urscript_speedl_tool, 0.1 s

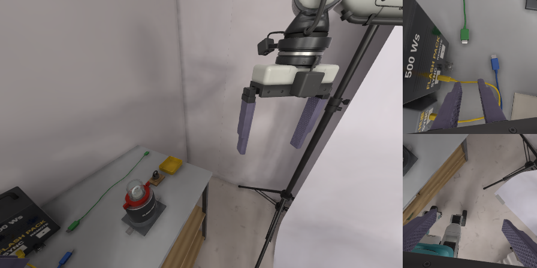R 159 181 256, 0 100 0, 99 0 16, 128. L -527 506 140, 4 96 27, 99 0 -14, 32. Base. Camera 1391, 0 51 86, 100 0 0

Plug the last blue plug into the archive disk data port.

speedl(in_tool([0.000, 0.000, 0.000, 0.00, 0.00, 0.00]), a=5) # right
rq_move(0) # right
speedl(in_tool([0.022, 0.063, 0.032, 0.00, 0.00, 0.00]), a=5) # left
rq_move(192) # left
set_base([0.000, 0.000, 0.00])
